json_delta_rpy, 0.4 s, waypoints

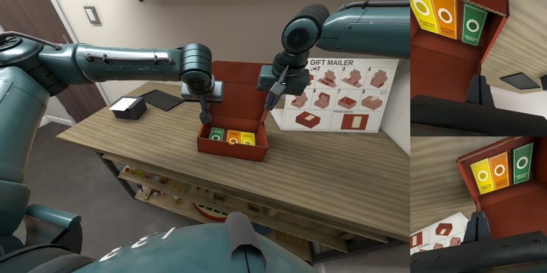R 538 -102 181, 33 -2 -94, 9 100 1, 2. L 529 103 167, 66 4 -75, -7 100 -1, 2. Base. Head 12 42. Camera 111 17 402, 73 16 -67, 21 -98 0

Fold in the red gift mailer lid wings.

{"right": {"position": {"x": -41.1, "y": -2.9, "z": -46.5}, "rotation": {"roll": 0.6, "pitch": -27.5, "yaw": -0.3}, "grip": 0.10}, "left": {"position": {"x": -31.9, "y": 1.5, "z": -47.7}, "rotation": {"roll": 0.4, "pitch": -27.3, "yaw": -0.1}, "grip": 0.03}, "head": {"pan": 0.0, "tilt": -0.1}}
